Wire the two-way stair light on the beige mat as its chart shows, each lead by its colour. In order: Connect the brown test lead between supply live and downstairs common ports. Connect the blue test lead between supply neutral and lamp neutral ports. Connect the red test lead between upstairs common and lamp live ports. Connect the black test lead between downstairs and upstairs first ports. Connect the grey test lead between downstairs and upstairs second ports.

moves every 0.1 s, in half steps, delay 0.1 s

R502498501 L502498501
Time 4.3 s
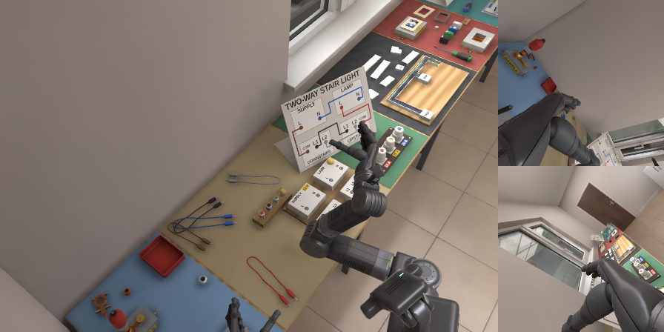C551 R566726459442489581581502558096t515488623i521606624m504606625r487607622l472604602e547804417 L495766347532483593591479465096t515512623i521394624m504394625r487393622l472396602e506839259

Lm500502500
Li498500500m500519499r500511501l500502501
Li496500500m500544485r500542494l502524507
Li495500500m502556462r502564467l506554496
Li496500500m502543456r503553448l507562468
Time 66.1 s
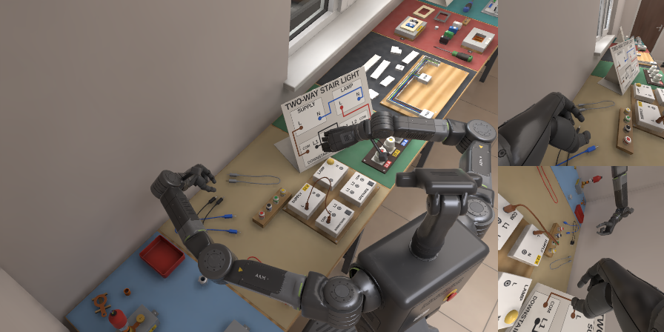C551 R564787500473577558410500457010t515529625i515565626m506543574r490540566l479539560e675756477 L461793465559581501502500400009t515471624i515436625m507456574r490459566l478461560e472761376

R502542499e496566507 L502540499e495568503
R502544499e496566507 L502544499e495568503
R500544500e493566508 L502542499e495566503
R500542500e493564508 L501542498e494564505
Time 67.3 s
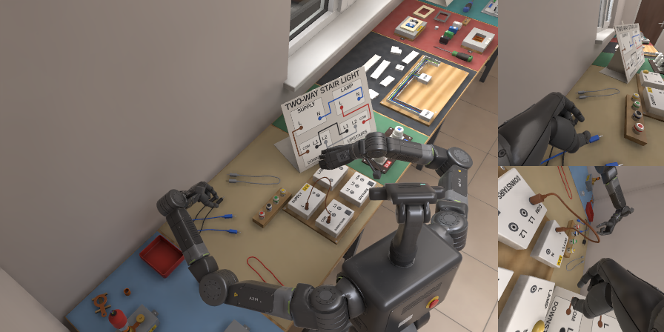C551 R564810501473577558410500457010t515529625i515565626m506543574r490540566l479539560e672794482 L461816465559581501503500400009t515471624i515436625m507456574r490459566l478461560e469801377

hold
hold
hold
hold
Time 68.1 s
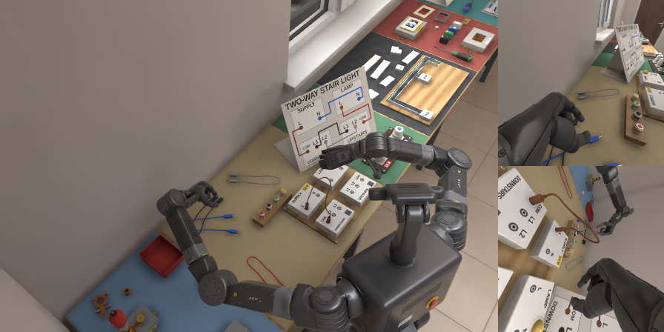C551 R564809500472576558410500457010t515529625i515565626m506543574r490540566l479539560e671795482 L461815465559581501502500400009t515471624i515436625m507456574r490459566l478461560e468800376

Le490468485
Le492466485
Le493464488
Le493462488
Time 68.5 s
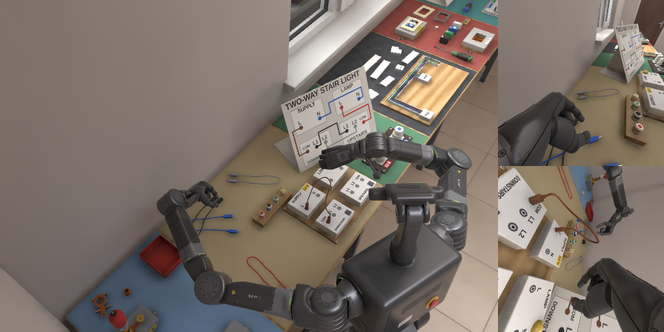C551 R564809500472576558410500457010t515529625i515565626m506543574r490540566l479539560e671795482 L461816465559581501502500400009t515471624i515436625m507456574r490459566l478461560e466793373

Le495462490
Le496462493
Le497464495
Le499464498
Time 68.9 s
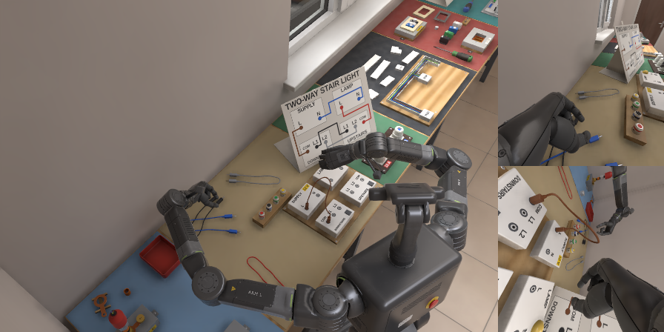C551 R564809500473577558410500457010t515529625i515565626m506543574r490540566l479539560e671795482 L461816465559581501502500400009t515471624i515436625m507456574r490459566l478461560e465786371

Le501464498
Le502464499
Le502468501
Le503470503
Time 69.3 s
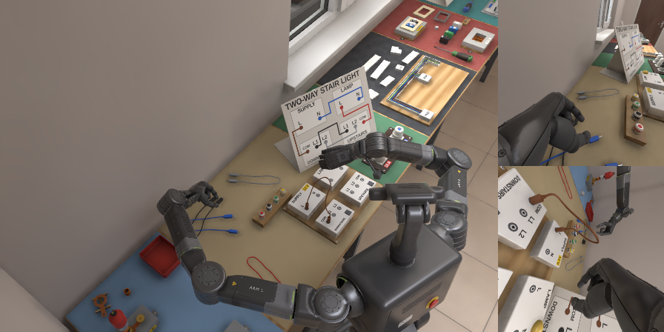C551 R564809500472576558410500457010t515529625i515565626m506543574r490540566l479539560e671795482 L461816465559581501503500400009t515471624i515436625m507456574r490459566l478461560e464779370

L502498499
hold
hold
hold
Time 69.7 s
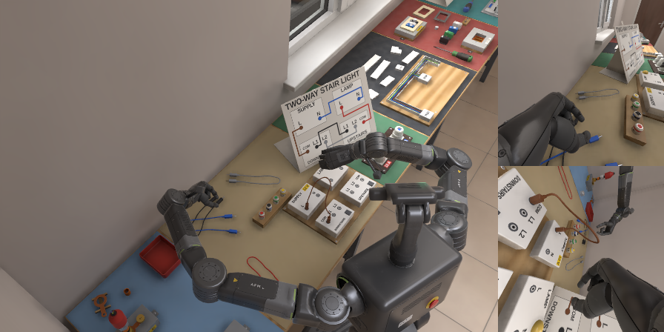C551 R564809500472577558410500457010t515529625i515565626m506543574r490540566l479539560e671795482 L461816465559581501502500400009t515471624i515436625m507456574r490459566l478461560e465775371

hold
L488508499
L478524498
L482550497
L498568499e501548504
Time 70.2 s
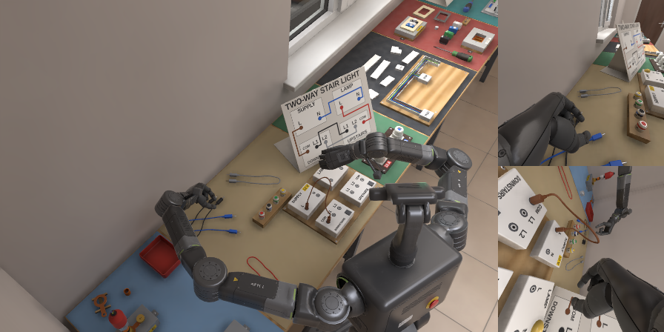C551 R564809500472576558410500457010t515529625i515565626m506543574r490540566l479539560e671795482 L458819465559581501502500400009t515471624i515436625m507456574r490459566l478461560e465776372

L515564500502500501500e500548494
L523548499e497536489
L520522497
hold
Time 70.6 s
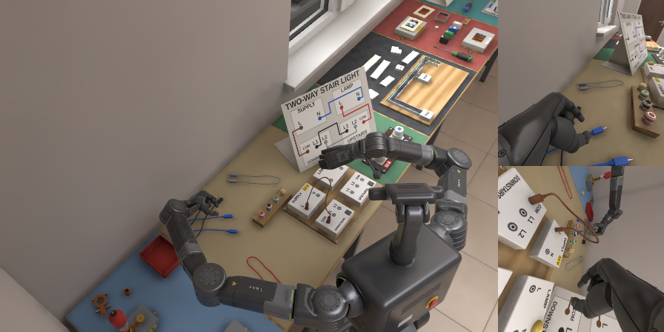C551 R564809500472576558410500457010t515529625i515565626m506543574r490540566l479539560e671795482 L460830465559581502502500400009t515471624i515436625m507456574r490459566l478461560e465784371

hold
hold
L513512500499498504500
L527528500500496506500
L534540500500496506500
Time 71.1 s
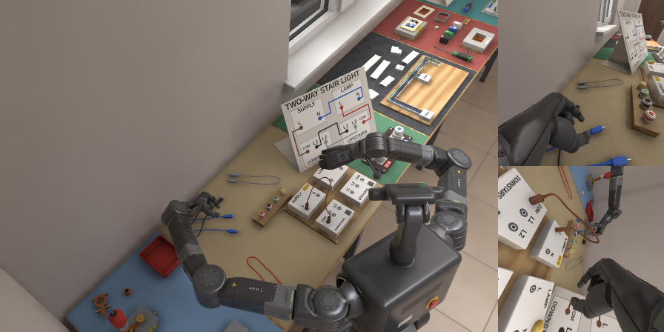C551 R564809500473577558410500457010t515529625i515565626m506543574r490540566l479539560e671795482 L461831465558581502503500400009t515471624i515436625m507456574r490459566l478461560e464785370

L534538500501498504500
L525532499
L519524499
L513516500
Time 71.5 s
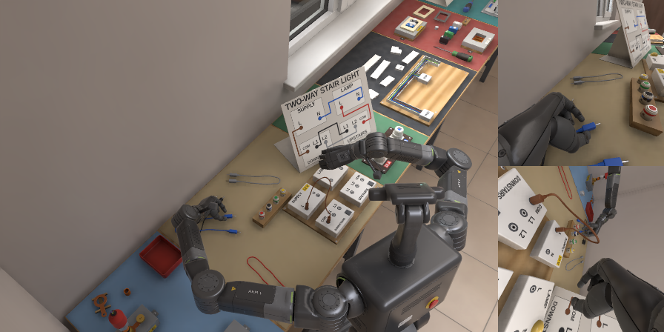C551 R564809500472577558410500457010t515529625i515565626m506543574r490540566l479539560e671795482 L467839465555583503504501400009t515471624i515436625m507456574r490459566l478461560e464787367

L508508500
L506504500
hold
hold
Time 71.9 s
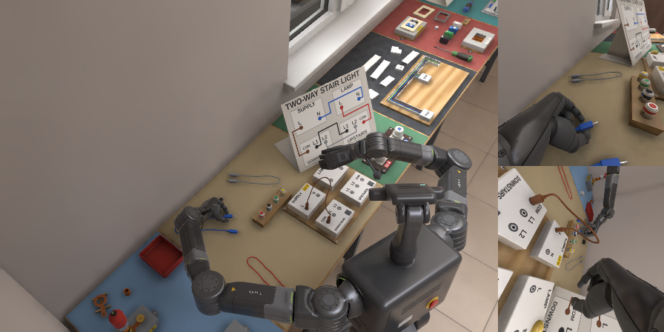C551 R564809500472576558410500457010t515529625i515565626m506543574r490540566l479539560e671795482 L468841465555583503505501400009t516470624i515436625m507456574r490459566l478461560e464788367

hold
Rt500499500i499501500 Lt499498500i500502500
Rt500496500i499504500 Lt499496500i500504500
hold
Lt499495500i501505500
Lt499495500i501505500
